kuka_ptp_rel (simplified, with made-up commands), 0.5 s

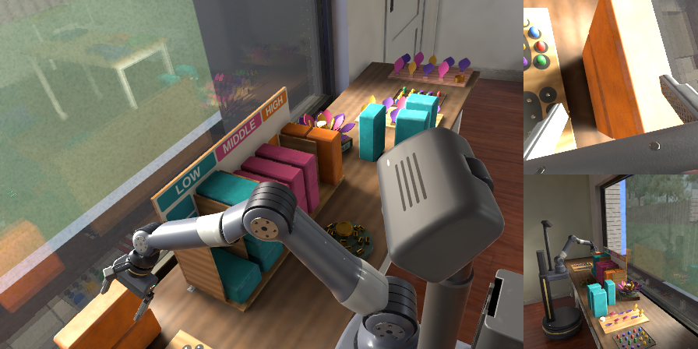R joints -19 45 60 28 45 85, 672 286 266, 38 48 -79, 89 2 45, 105. Torso joints 576. Base. Camera -92 531 1094, 52 -61 -60, -82 -54 -16

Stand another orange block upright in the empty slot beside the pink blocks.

PTP_REL {A1 2.09, A2 12.23, A3 -28.67, A4 -6.41, A5 24.49, A6 13.16}
